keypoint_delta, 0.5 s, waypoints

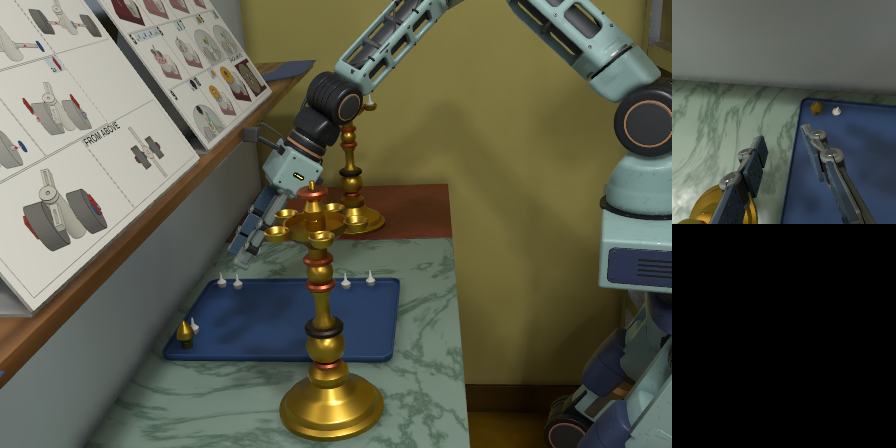R -181 429 1042, -58 79 -17, -27 0 96, 46. Base. Camera 630, -3 36 93, 100 7 0

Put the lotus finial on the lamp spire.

R442594527490506530515506526 B500500500
